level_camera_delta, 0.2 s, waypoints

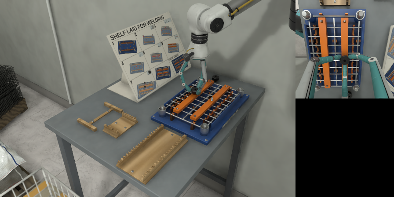R 172 565 924, 0 100 0, -36 0 93, 29, tips 0 -21 199, 18 10 199, -18 11 199. Base. Camera 640, -2 55 84, 100 3 0

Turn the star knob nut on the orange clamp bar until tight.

R501500501500570500485t500512496i483495495m516490494 B500500500
